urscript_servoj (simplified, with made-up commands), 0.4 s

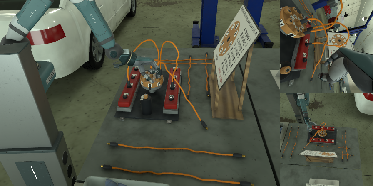R joints 81 37 122 -36 -40, 136 -565 1066, -32 -47 -82, 64 -75 18, 16, tips 15 25 124, 15 69 125, 6 43 74. Torso joints 810. Base. Camera -894 -568 1660, 84 7 -55, 3 -100 -7
servoj([1.4189, 0.6411, 2.1374, -0.6295, -0.7068])
rq_move(212)
set_thumb([0.015, 0.025, 0.124])
set_index([0.015, 0.069, 0.125])
set_middle([0.006, 0.043, 0.074])
set_torso([0.810])
set_base([0.000, 0.000, 0.0000])

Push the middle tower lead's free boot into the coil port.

servoj([1.4316, 0.6648, 2.1075, -0.6204, -0.7016])
rq_move(211)
set_index([0.015, 0.068, 0.125])
set_middle([0.006, 0.044, 0.073])
